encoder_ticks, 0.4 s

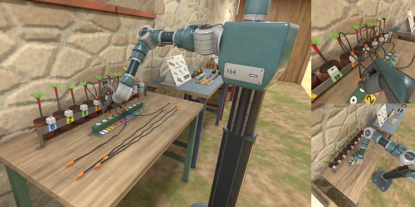R joints 69 91 -120 103 -150 77 17, 271 -631 122, 40 -48 -78, -76 -65 0, 1, tips 15 35 124, 16 57 126, 6 45 62, -10 43 56, -22 42 51. Torso joints 825. Base. Camera 790 247 558, -68 -63 -37, -70 71 6
2829,3087,685,3225,339,2927,2247,1,15,35,124,16,57,126,6,45,62,-10,43,56,-22,42,51,825,0,0,2048

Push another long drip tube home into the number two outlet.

2788,3030,661,3171,339,2889,2308,0,16,51,119,19,40,120,6,45,62,-10,44,55,-22,42,51,825,0,0,2048
